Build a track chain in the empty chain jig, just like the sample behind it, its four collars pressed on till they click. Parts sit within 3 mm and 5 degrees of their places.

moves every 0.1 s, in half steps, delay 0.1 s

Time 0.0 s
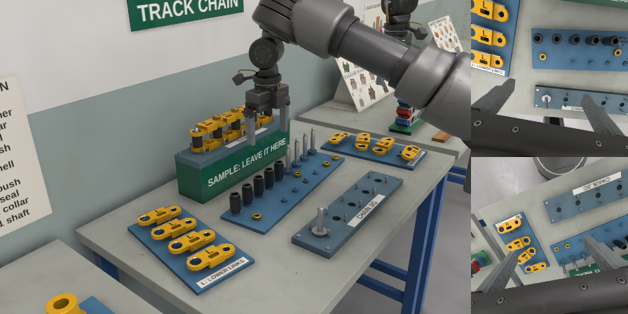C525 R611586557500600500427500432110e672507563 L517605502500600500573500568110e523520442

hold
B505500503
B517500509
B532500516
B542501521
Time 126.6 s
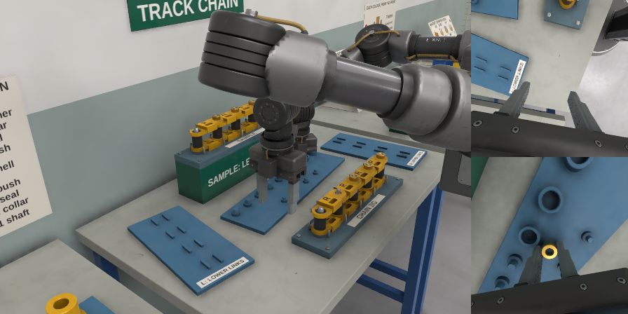C525 R545660560500600500599500516025e599558561 L518620442500600500576500435064e502529388

R516434448500518500500
R523432417500532498500
R532434387500542498500
R536440373498546498500e498466494
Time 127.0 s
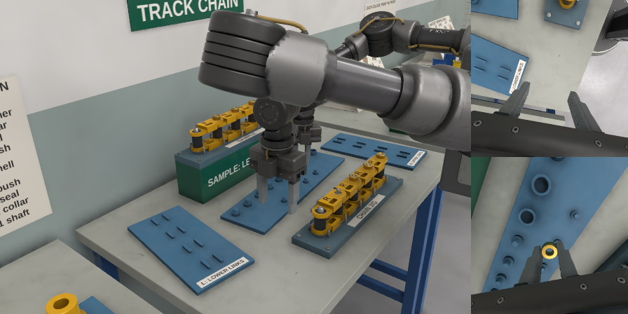C525 R548648550499600500600501502025e602550563 L518620442500600500576500435064e502529388

R536446367498548500500e489470482
R536452365498550500500e477458463
R538458361500552498500e468466451
R538464361498552498500e462466439
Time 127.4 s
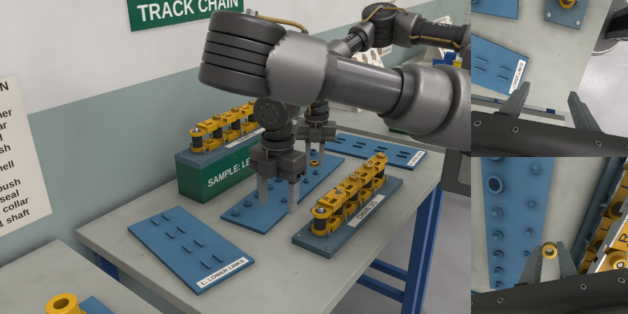C525 R554638525499600500596501471025e598543557 L518620442500600499576500435064e502529388

R536474361498552498500e460472433
R536484371498548500500e460480429
R527494401500536500500
R518500435498524500500
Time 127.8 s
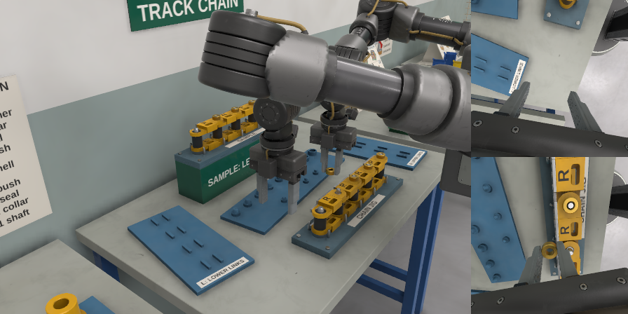C525 R561633500499600501581501442025e591539545 L518620442500600500576500435064e502529388

R509502468498512498500
hold
R502500500
hold
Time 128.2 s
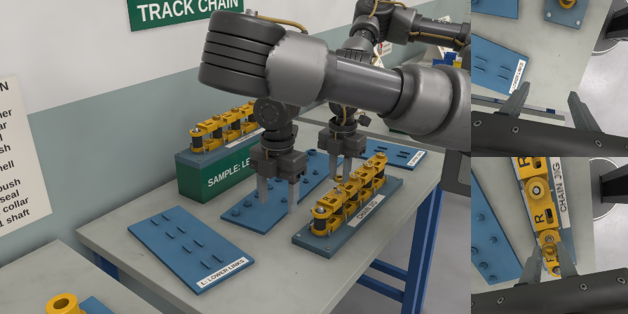C525 R562633494500600500576500436025e590540543 L518620442500600500576500435064e502529388

hold
hold
R500512500
R500524500
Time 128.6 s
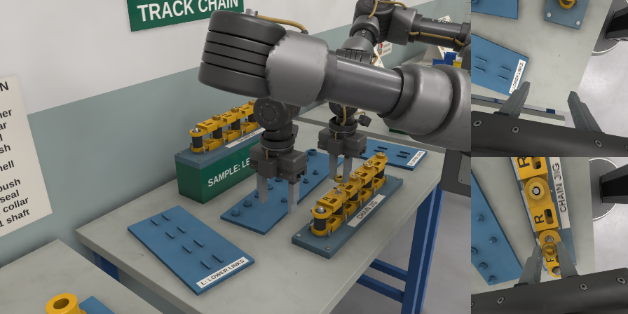C525 R563633494500600500577500436025e590540543 L518620442500600500576500435064e502529388

R500534500502500500500
R500534500
R500530500
R500522500
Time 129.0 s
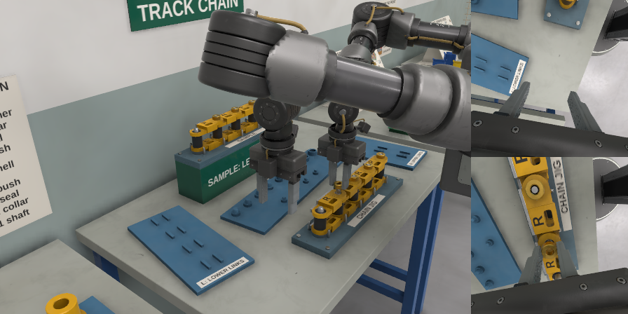C525 R562639494500600501577500436025e588545542 L518620442500600500576500435064e502529388

R502514500
R502508500500500500510
R500504500500500500508
hold
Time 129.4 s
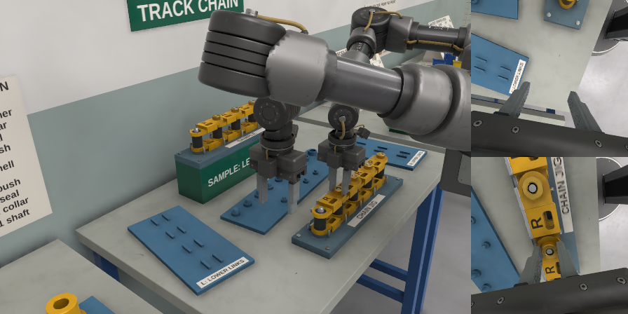C525 R563642494500600501577500436025e588547542 L518620442500600500576500435064e502529388

hold
R500498502
R500486500
R502474500
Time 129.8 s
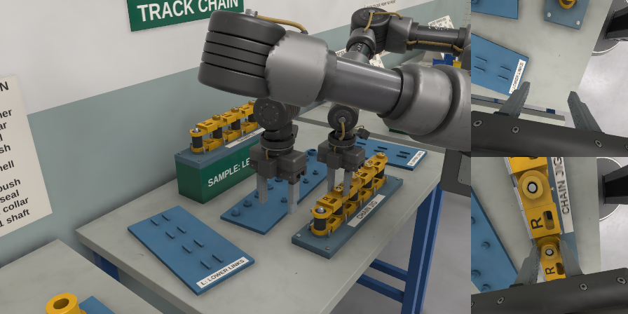C525 R562642494500600501577500436033e588547542 L518620442500600500576500435064e502529388

R502474500
R502484500500500500481
R500490500
R498492500
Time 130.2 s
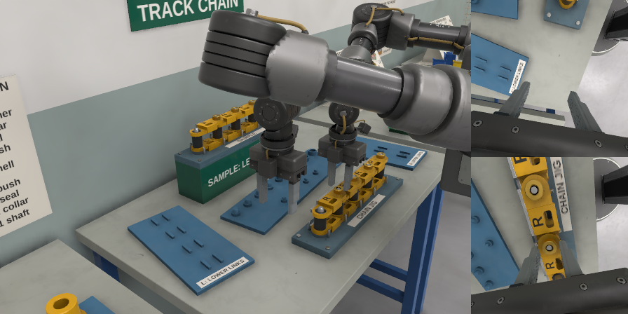C525 R563638494500600501577500436021e589544542 L518620442500600500576500435064e502529388

R500498500
R500506500
R500514500
R500518500
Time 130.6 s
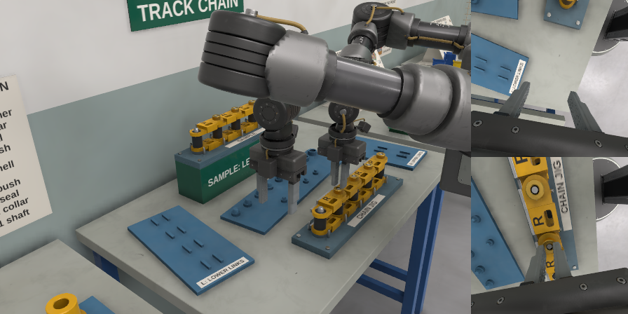C525 R563638494500600501577500436014e588544542 L518620442500600500576500435064e502529388

R500520500
R502518500
R502524500
R502526502
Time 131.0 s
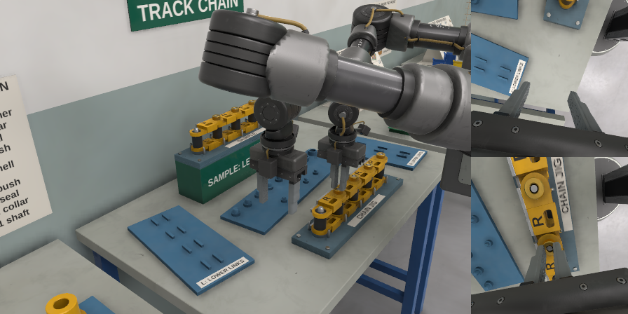C525 R563640493500600501577501436014e588546542 L518620442500600500576500435064e501529388

R500526502
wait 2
R500510502
R502494502
R510478512
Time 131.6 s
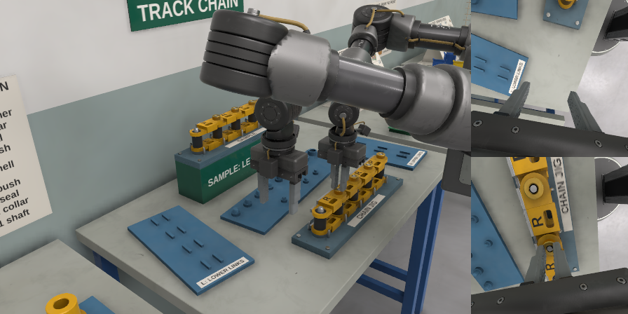C525 R563640494500600501577501436014e588546542 L518620442500600500576500435064e502529388

R521464527500500500540e521466531
R544460555500500500540e540460559
R565462584500500500540e559462582
R579468606500502500540e581470607
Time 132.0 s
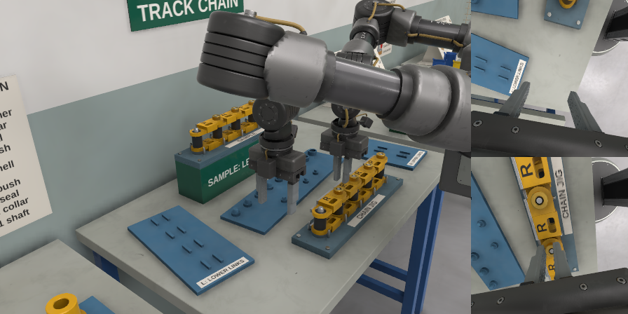C525 R568634500500600501577501436026e595539552 L518620442500600500576500435064e502529388

R582470615500500500530e593474607
R586474617e605476605
R586476615e615474598
R589478613
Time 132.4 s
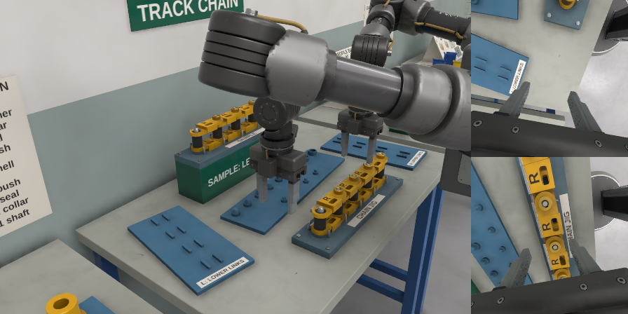C525 R583628522499600501577501436064e615534572 L518620442500600500576500435064e501529388

R586478615e634470578
R588478617e644466568
R584480615e646474559
R583480609e645492549
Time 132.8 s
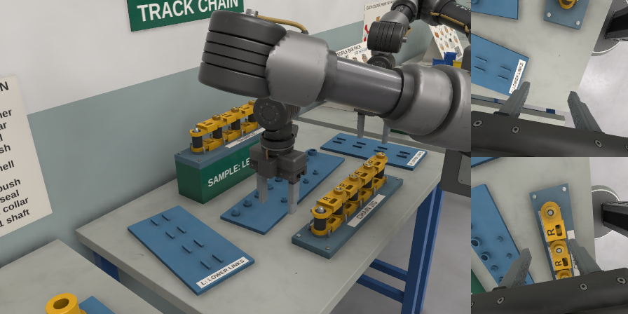C525 R600624544499600501577501436064e642529585 L518620442500600500576500435064e502529388

R577482600500502500500e639502536
R560486578
R538490551500500500500
R517494525
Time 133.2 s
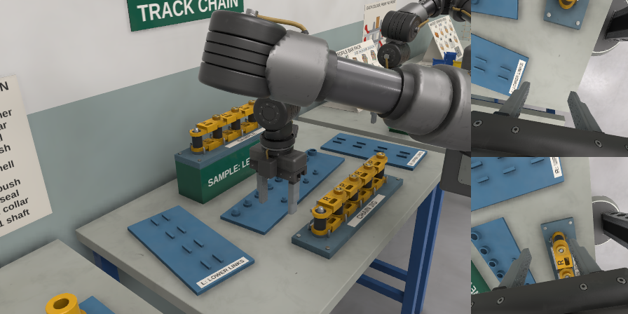C525 R613621561499600500576501435064e663530591 L518620442500600500576500435064e502529388

R504498508
hold
hold
hold
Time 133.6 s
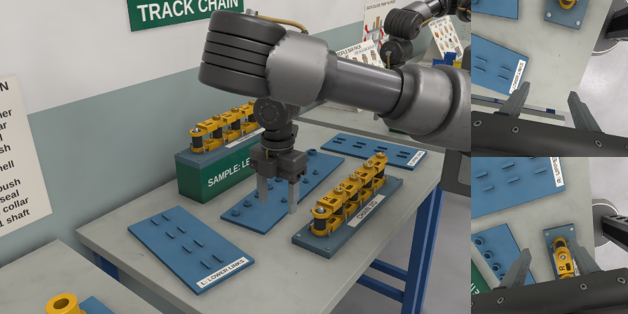C525 R615620563499600500577501436064e665530591 L518620442500600500576500435064e502529388

hold
hold
hold
hold
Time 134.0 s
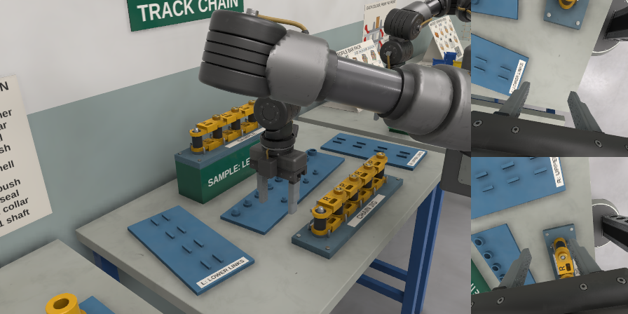C525 R615620563499600500576501436064e665530591 L518620442500600500576500435064e502529388

hold
hold
hold
hold
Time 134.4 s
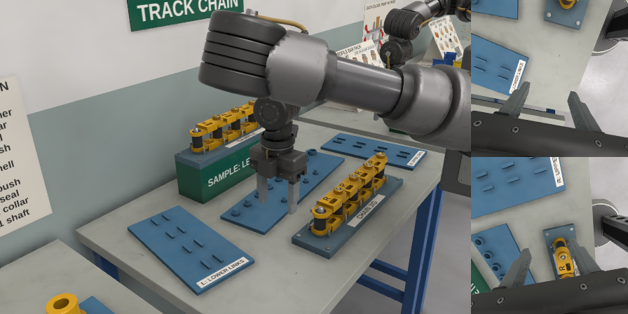C525 R615620563499600500576501436064e665530591 L518620442500600500576500435064e502529388

hold
hold
hold
hold
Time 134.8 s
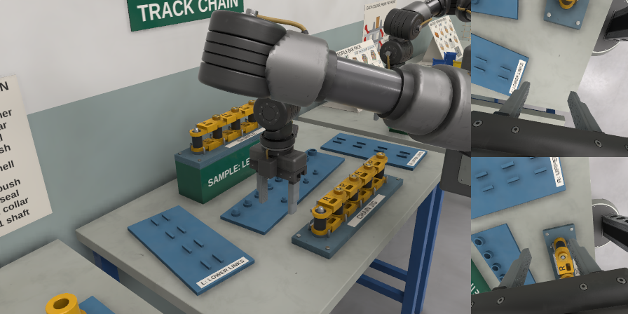C525 R615620563499600500576501436064e665530591 L518620442500600500576500435064e502529388

done
